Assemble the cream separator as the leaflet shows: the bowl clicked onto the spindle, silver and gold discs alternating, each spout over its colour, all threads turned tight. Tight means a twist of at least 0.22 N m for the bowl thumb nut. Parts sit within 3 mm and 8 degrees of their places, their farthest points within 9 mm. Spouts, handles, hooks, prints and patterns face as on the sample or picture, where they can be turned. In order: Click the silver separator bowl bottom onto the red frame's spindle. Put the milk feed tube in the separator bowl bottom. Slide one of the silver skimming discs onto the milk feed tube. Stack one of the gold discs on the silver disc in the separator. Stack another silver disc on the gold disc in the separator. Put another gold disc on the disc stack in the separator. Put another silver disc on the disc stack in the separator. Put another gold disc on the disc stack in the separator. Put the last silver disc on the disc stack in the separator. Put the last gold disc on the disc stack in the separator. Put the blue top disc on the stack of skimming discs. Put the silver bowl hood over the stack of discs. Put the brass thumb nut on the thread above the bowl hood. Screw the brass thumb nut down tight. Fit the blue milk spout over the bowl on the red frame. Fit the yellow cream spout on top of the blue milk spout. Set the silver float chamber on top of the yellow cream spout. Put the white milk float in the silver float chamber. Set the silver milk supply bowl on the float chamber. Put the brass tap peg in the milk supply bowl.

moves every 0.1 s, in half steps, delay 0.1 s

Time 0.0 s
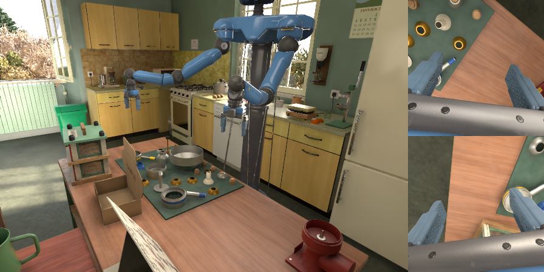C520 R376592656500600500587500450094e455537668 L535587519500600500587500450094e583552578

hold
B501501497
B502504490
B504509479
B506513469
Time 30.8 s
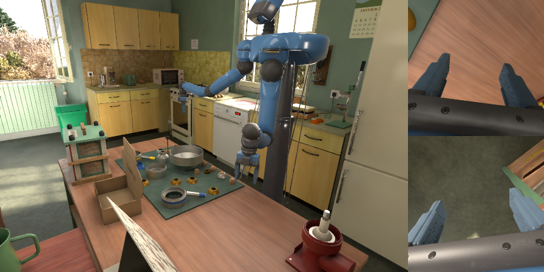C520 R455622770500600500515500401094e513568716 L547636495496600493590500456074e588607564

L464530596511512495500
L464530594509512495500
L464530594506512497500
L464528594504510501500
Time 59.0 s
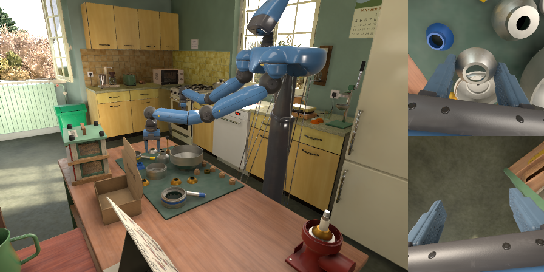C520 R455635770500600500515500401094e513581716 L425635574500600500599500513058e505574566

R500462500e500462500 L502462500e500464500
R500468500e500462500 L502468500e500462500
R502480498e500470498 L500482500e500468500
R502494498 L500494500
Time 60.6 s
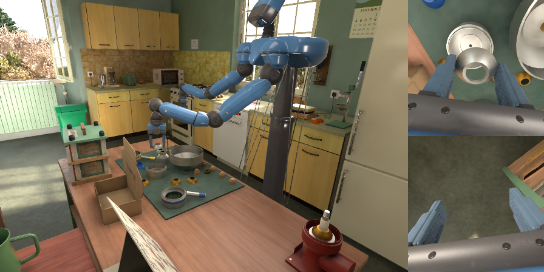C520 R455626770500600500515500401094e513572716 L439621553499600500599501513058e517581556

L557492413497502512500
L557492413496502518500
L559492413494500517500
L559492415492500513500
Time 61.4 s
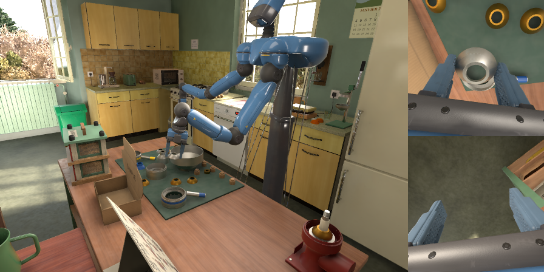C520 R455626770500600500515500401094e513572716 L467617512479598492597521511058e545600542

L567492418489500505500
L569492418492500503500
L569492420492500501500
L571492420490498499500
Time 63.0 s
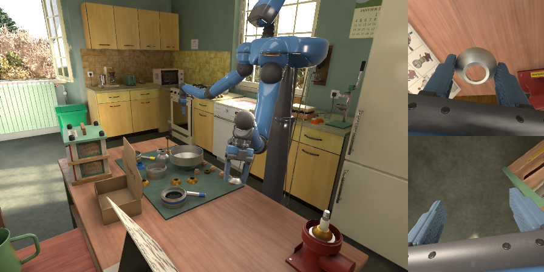C520 R455626770500600500515500401094e513572716 L532611446486595471598516506058e567602522

L583490436501498492500
L585492436503498490500
L586492438505500491500
L586492440505500493500
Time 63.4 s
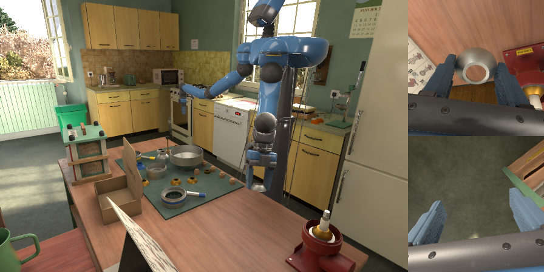C520 R455626770500600500515500401094e513572716 L553609430493596473599509507058e573596509

L586492442507500493500
L588492443511500493500
L588492445515500494500
L587494447517500494500
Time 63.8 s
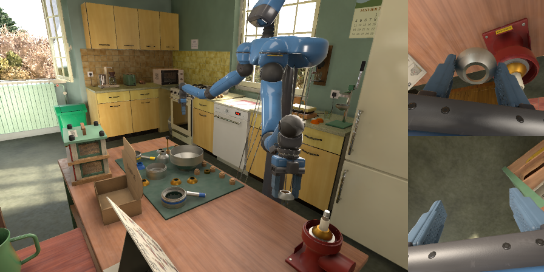C520 R455626770500600500515500401094e513572716 L570608418497598479600504507058e579590500

L585498452523500497500
L578500457526500499500
L563502466518500498500
L548502474508500499500
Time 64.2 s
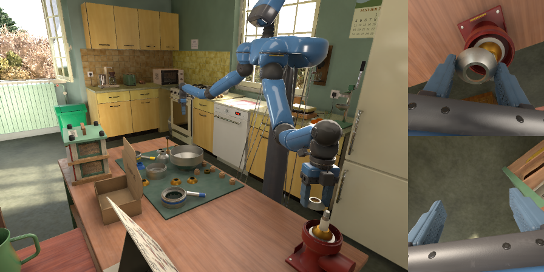C520 R455626770500600500515500401094e513571716 L589607408500600497600501507058e587574485

L524500487
L504498497
hold
hold
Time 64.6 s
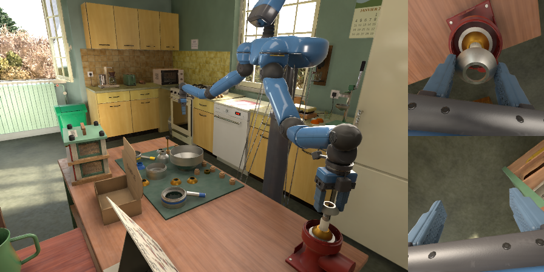C520 R455626770500600500515500401094e513572716 L596607404500600500600500507058e590568481

L500514500
L500528498
L500544500
L500556500
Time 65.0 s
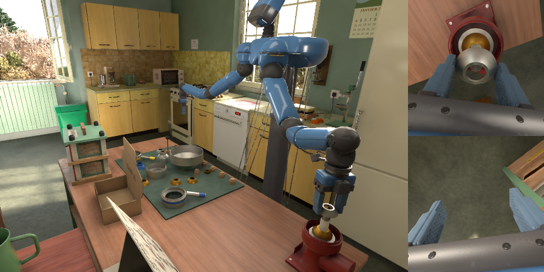C520 R455626770500600500515500401094e513572716 L596612404500600500600500507058e590569482

L500564500
L500562500
L500552500
L500536500498500500510
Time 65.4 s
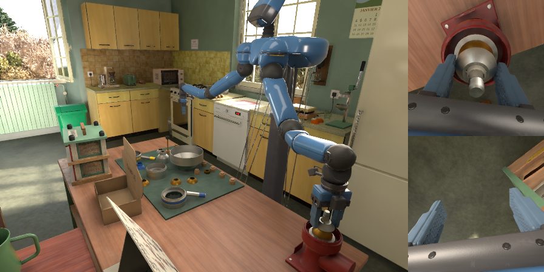C520 R455626770500600500515500401094e513572716 L595626404500600500600500507058e590571483

L500516500
L500504500500500500500
hold
hold
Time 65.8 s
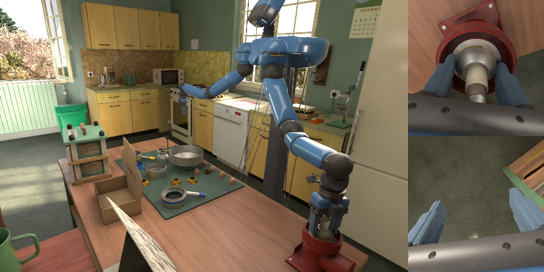C520 R455626770500600500515500401094e513572716 L595629404500600500600500507068e590572484

hold
hold
hold
L497474506
L490450513
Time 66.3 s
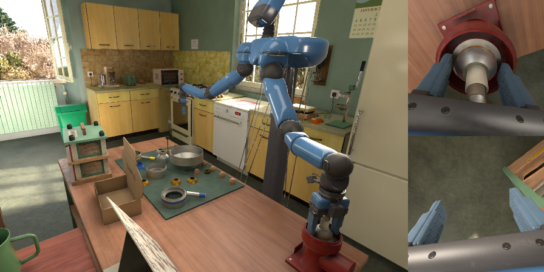C520 R455626770500600500515500401094e513572716 L595627404500600500600500507068e590572484

L481438524500502500500
L469438538500504500506
L457462549494506499500
L448494560488506500500
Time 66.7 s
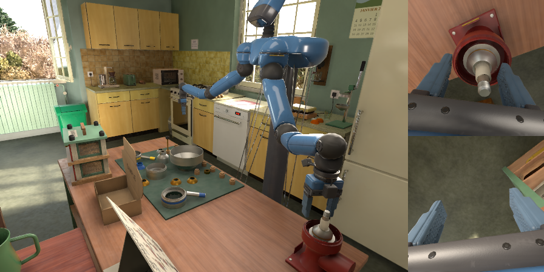C520 R455626770500600500515500401094e513572716 L590615410500600498600500505068e588576487

L439516569484506502500
L434524572484508502500
L434526576488508500500
L434526576492508501500
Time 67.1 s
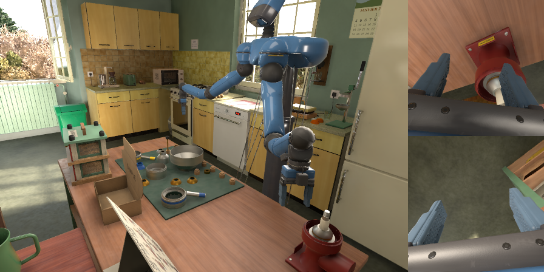C520 R455626770500600500515500401094e513572716 L575619428499599485600501499074e580596508

L434526576494510503500
L434526576498512504500
L434526578500512502500
L434526578502512502500
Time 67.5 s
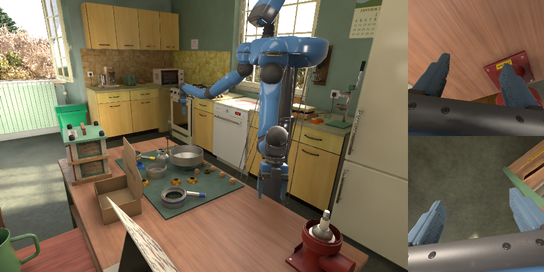C520 R455626770500600500515500401094e513572716 L560625445496598482600502491074e577604525

L434526578504512502500
L436526579504514501500
L436526579504514501500
L436526579506514501500
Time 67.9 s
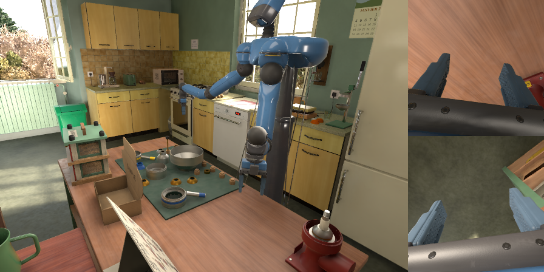C520 R455626770500600500515500401094e513572716 L547630461494599484598503482074e576608535

L436526579508514499500
L435524580508514499500
L436524579508514499500
L436526579508512497500
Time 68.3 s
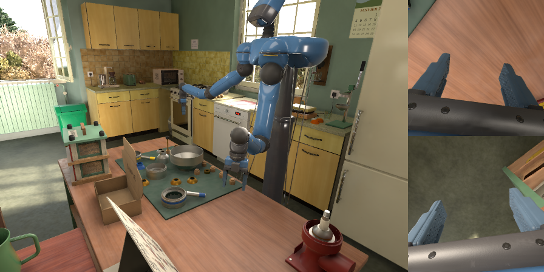C520 R455626770500600500515500401094e513572716 L532636479494599490596503472074e576610545

L435526580508512497500
L435526580508512497500
L438524579509512495500
L438524579509512495500
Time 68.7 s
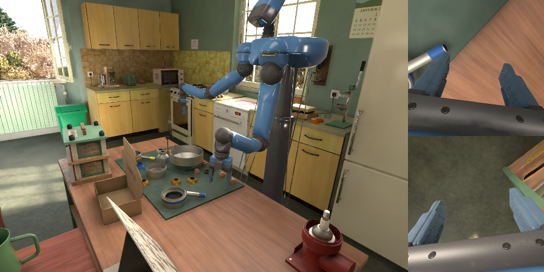C520 R455626770500600500515500401094e513572716 L518641496497600496593502463074e575610550

L436524579506510497500
L434524576504508497500
L434524576502508498500
L434524576502508500500
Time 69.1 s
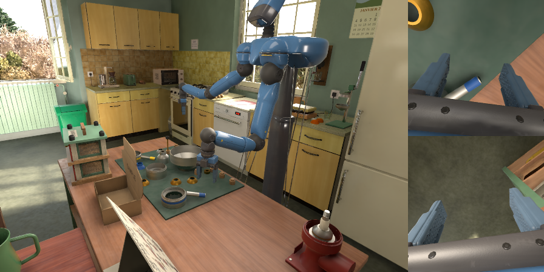C520 R455626770500600500515500401094e513572716 L502648516501600500589499455074e570610551

L436524577502508500500
L438522573500506502500
L448518558500504502500
L462512542502504502500
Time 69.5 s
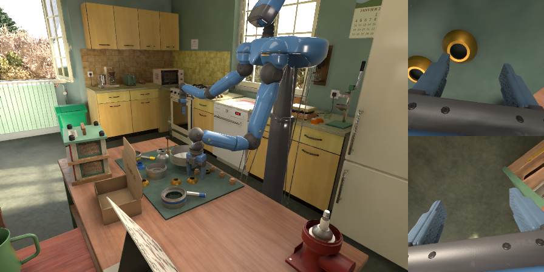C520 R455626770500600500515500401094e513572716 L489653532501600499587499451074e564609553

L479506522
L493502505
hold
L500498498500500500500
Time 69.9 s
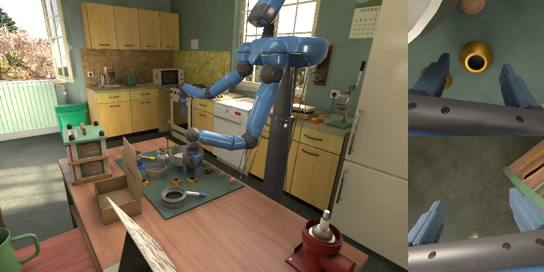C520 R455626770500600500515500401094e513572716 L486654535500600500587500450074e563608553

L500502500
L500518500
L500532498
L500534498
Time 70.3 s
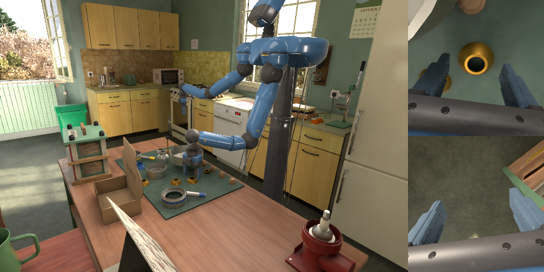C520 R455626770500600500515500401094e513572716 L486658535500600500587500450074e563608553

L500530500
L500518500
hold
hold
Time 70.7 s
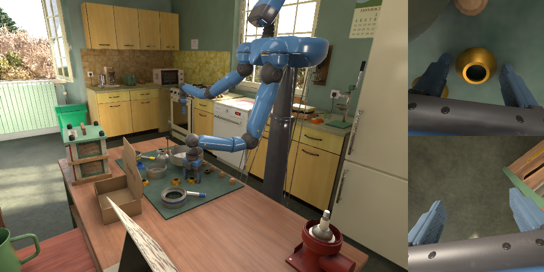C520 R455626770500600500515500401094e513572716 L486662534500600500587500450074e563608553

L500500500500500500476
hold
hold
hold
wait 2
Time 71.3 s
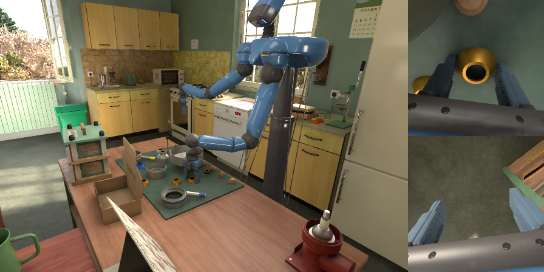C520 R455626770500600500515500401094e513572716 L486662534500600500587500450059e563608553

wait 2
L512482487500498500500
L524462473
L541458451500496500500
L557464431500494500500
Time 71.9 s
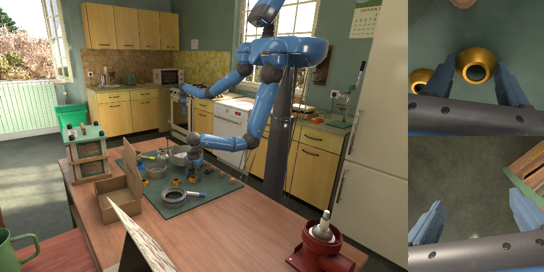C520 R455626770500600500515500401094e513572716 L488658532500600500587500451058e565609553

L566466422500492498500
L569468420500492498500
L567468420498492500500
L567466420498492500500
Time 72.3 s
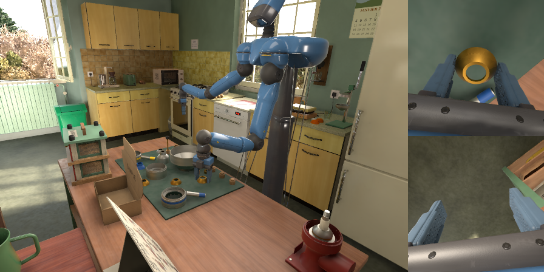C520 R455626770500600500515500401094e513572716 L504649513499600501590501456058e572610551

L567466420496490501500
L567466418493488505500
L565468416491488507500
L565468416489488507500
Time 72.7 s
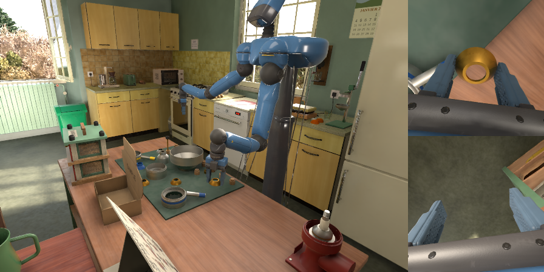C520 R455626770500600500515500401094e513572716 L517642497497600498593502463058e574610549

L565466416487488504500
L565466416487486504500
L567466416490486503500
L567466414490486503500
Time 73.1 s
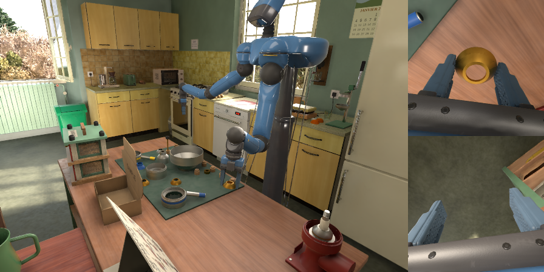C520 R455626770500600500515500401094e513572716 L531635479493599490596504472058e576610546

L567466414490486501500
L567466416490486501500
L567466416492486499500
L567466416492486499500
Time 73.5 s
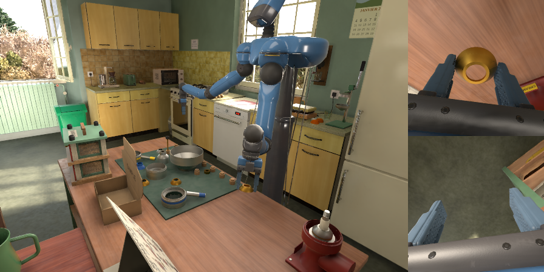C520 R455626770500600500515500401094e513572716 L548627458492598481598504483058e576607534

L567466418494486499500
L569466418496486498500
L569466418496488498500
L569466420498488498500
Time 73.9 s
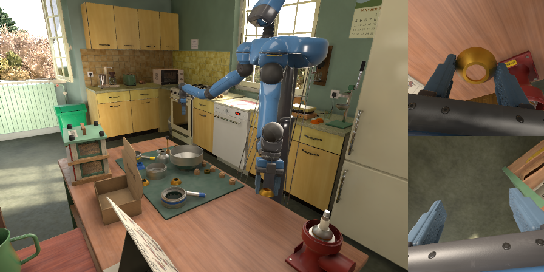C520 R455626770500600500515500401094e513572716 L564619440496597477600503493058e578602519

L568466422502490498500
L566466422504490497500
L566466422508492497500
L566468426512492498500
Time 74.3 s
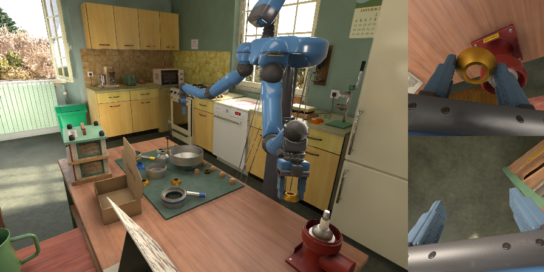C520 R455626770500600500515500401094e513572716 L579612422499598480600501501058e583591501

L561478433520492499500
L554486440526494499500
L545492451520496501500
L535498464512496502500
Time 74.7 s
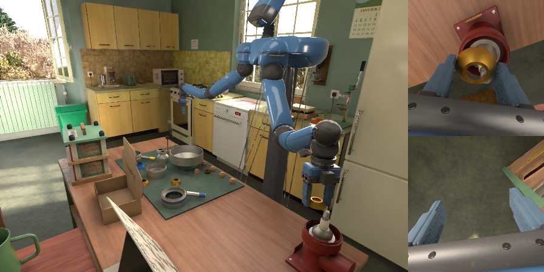C520 R455626770500600500515500401094e513571716 L592607408500600497600500506058e589572484

L519500480
hold
hold
hold
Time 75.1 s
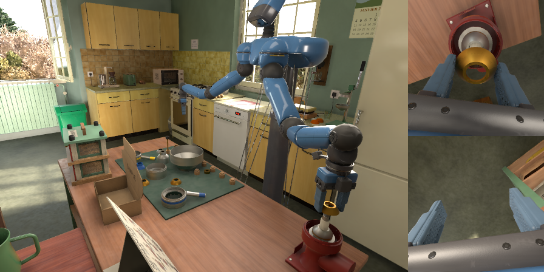C520 R455626770500600500515500401094e513572716 L596607404499600500600501508058e590568481

hold
hold
L500514500
L500526500
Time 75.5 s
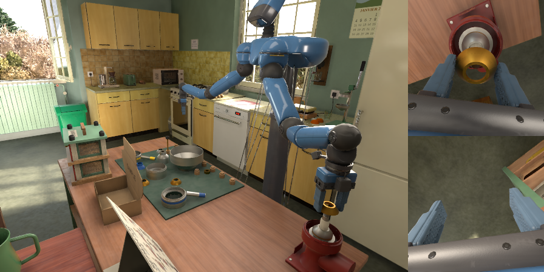C520 R455626770500600500515500401094e513572716 L596609404500600500600500507058e590568482

L500542500
L500554500
L500560498
L500560498
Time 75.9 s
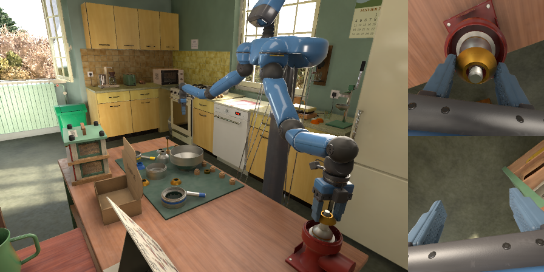C520 R455626770500600500515500401094e513572716 L596618404500600500600500507058e590570483

L500550500
L500534502500500500510
L500516502
hold
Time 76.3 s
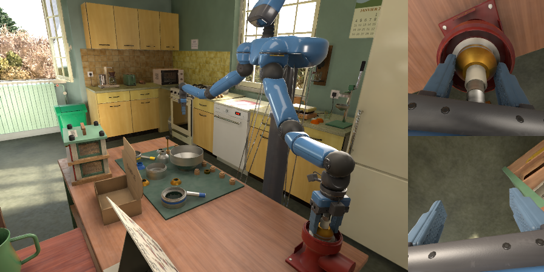C520 R455626770500600500515500401094e513572716 L596628404500600500600500507058e590571483

hold
hold
hold
L495478509500502500500
L485458522500504500500
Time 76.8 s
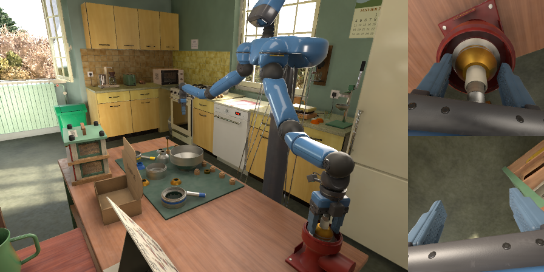C520 R455626770500600500515500401094e513572716 L595628404500600500600500507068e590573484

L468462548500506500500
L452476573498510500506
L445490582490512499500
L445500582482512500500
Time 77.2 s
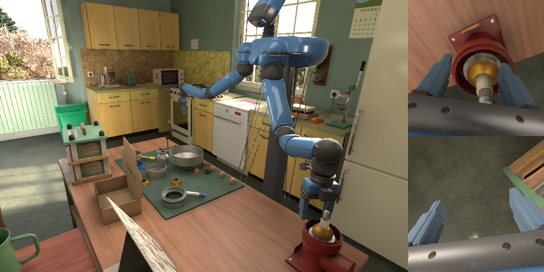C520 R455626770500600500515500401094e513572716 L589621414500600499600500502068e586582492

L443506583478514501500
L443506587480516501500
L443506587484516502500
L441506587486516502500
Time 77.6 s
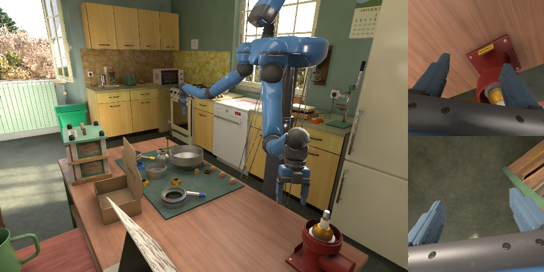C520 R455626770500600500515500401094e513572716 L576621432499599483600500492074e581599513

L440506589490516501500
L442506591494518501500
L442506591496520503500
L442506591496520503500
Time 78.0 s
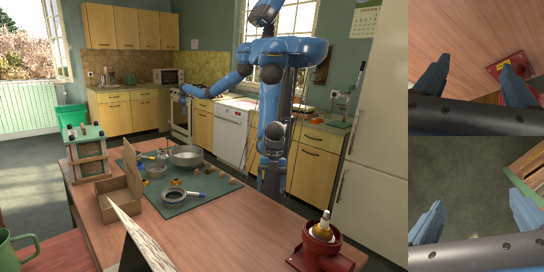C520 R455626770500600500515500401094e513572716 L562622455495597474597499477074e579609538

L442506591498520502500
L440506593500522502500
L440506593502524502500
L442506593502524502500
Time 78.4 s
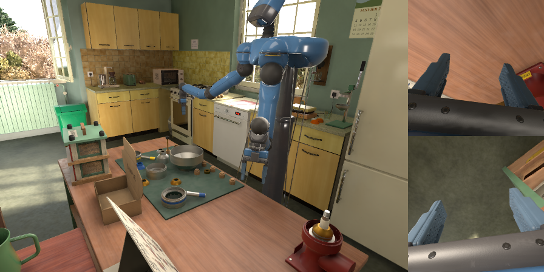C520 R455626770500600500515500401094e513572716 L550623473490596473593500464074e581611550

L443506596504524502500
L443506596504526502500
L443506596506526503500
L442506595506526501500
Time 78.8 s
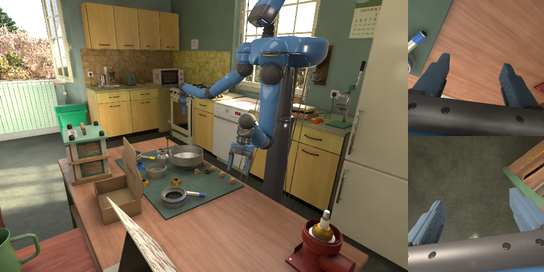C520 R455626770500600500515500401094e513572716 L536624496484596478584502446074e588611563

L443506596506528501500
L443506598506528503500
L443506598506526503500
L443506598506528501500
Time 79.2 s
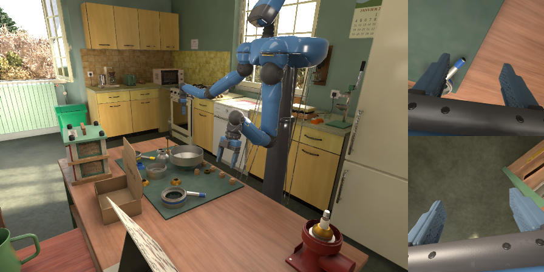C520 R455626770500600500515500401094e513572716 L525625515480597484573504432074e592611564

L445506598506528501500
L445506598506526501500
L445506598506526501500
L445504598506526501500
